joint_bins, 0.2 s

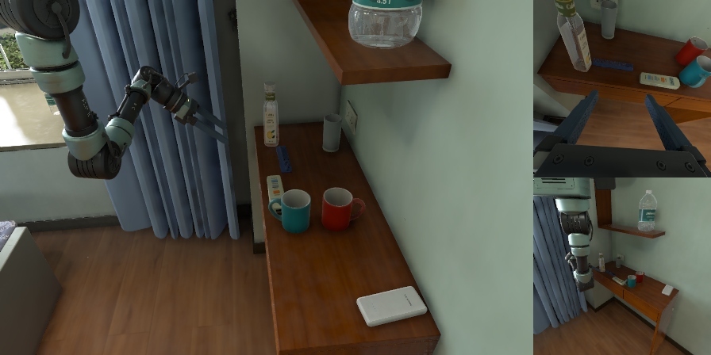R joints -95 -3 -27 106 -49 -93 -113, 29 380 129, 57 48 -66, 70 -71 9, 80. Torso joints 607. Camera 732 -261 682, -51 60 -61, 78 63 -3

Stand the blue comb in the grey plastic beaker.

135 131 133 129 143 127 141 255 128
